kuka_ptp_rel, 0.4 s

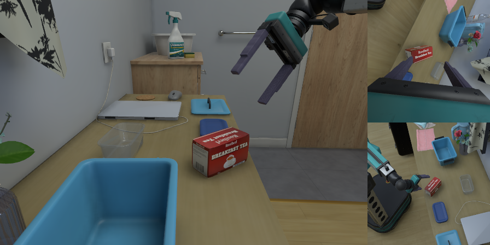R joints 106 90 54 43 -93 4, 76 -588 198, 67 -13 -73, 68 -27 68, 106. Torso joints 626. Camera 568 -282 312, -62 -70 -35, -75 66 0

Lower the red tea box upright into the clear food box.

PTP_REL {A1 2.04, A2 -3.53, A3 10.9, A4 5.46, A5 -0.19, A6 11.45}
